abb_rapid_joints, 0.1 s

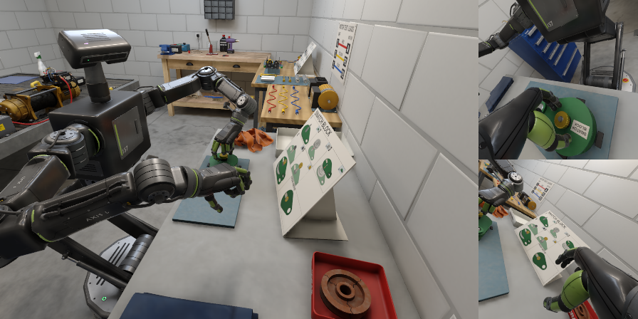R joints 84 75 -68 101 116 -46 -27, 521 -276 183, 32 31 -89, 62 65 45, 70, tips 15 5 125, 24 89 125, 6 89 125, -10 40 66, -21 39 59. L joints 110 38 -113 91 143 -77 -88, 417 126 72, -1 1 -100, 63 78 1, 55, tips 15 -11 125, 23 -82 125, 7 -82 125, -10 -40 66, -21 -39 60. Torso joints 276. Base. Camera 609 -768 575, -12 86 -50, 99 15 2
T_ROB_R: MoveAbsJ [84.0,74.8,-68.3,101.0,116.0,-46.0,-27.5], vmax, fine, tool0;
T_ROB_R: g_MoveTo 69.5;
T_ROB_R: Set_thumb [15.2,4.6,124.7];
T_ROB_R: Set_index [23.9,88.9,125.5];
T_ROB_R: Set_middle [6.0,89.4,125.1];
T_ROB_R: Set_ring [-9.8,40.4,65.8];
T_ROB_R: Set_little [-21.5,39.0,59.4];
T_ROB_L: MoveAbsJ [109.6,38.0,-112.6,91.1,142.7,-76.6,-88.0], vmax, fine, tool0;
T_ROB_L: g_MoveTo 55.3;
T_ROB_L: Set_thumb [15.2,-11.5,124.6];
T_ROB_L: Set_index [23.3,-81.5,125.4];
T_ROB_L: Set_middle [6.6,-82.0,125.0];
T_ROB_L: Set_ring [-9.7,-40.1,66.0];
T_ROB_L: Set_little [-21.1,-39.1,59.9];
Set_torso [276.1];
Set_base [0.0,0.0,0.0];

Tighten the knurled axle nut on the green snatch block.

T_ROB_R: MoveAbsJ [83.9,74.8,-68.3,100.9,115.9,-45.9,-27.5], vmax, fine, tool0;
T_ROB_R: g_MoveTo 69.9;
T_ROB_R: Set_thumb [15.3,4.3,124.6];
T_ROB_R: Set_index [23.9,89.1,125.5];
T_ROB_R: Set_middle [5.9,89.6,125.1];
T_ROB_R: Set_ring [-9.9,40.2,65.7];
T_ROB_R: Set_little [-21.5,39.1,59.5];
T_ROB_L: MoveAbsJ [114.7,45.8,-117.3,102.1,138.9,-58.3,-65.2], vmax, fine, tool0;
T_ROB_L: Set_thumb [15.3,-11.5,124.8];
T_ROB_L: Set_index [23.3,-81.7,125.4];
T_ROB_L: Set_ring [-9.7,-40.3,66.0];
T_ROB_L: Set_little [-21.1,-39.0,59.5];
